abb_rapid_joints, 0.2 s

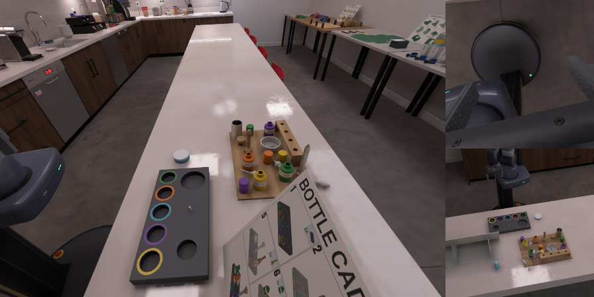R joints 43 2 103 0 76 -43, 276 -203 269, 0 0 -100, 0 -100 0, 110. Torso joints 565. Base. Camera 628 -561 508, 18 75 -63, 97 -26 -4
MoveAbsJ [43.0,1.5,102.8,0.0,75.7,-43.0], vmax, fine, tool0;
g_MoveTo 110.0;
Set_torso [564.6];
Set_base [0.0,0.0,0.0];

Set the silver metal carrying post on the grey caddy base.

MoveAbsJ [42.8,1.7,102.7,0.0,75.7,-42.8], vmax, fine, tool0;
Set_base [23.6,5.7,-1.3];
